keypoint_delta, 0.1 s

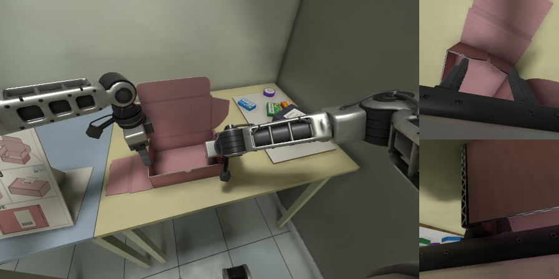R 28 475 392, -13 81 57, -97 0 -23, 19. L -195 408 328, 2 100 -2, -41 3 91, 70. Base. Head -10 47. Camera 500, 0 73 68, 100 0 0

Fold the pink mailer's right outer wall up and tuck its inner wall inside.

R514501503494499499511499504 L479512495486500473527498528 B500500500 E500500
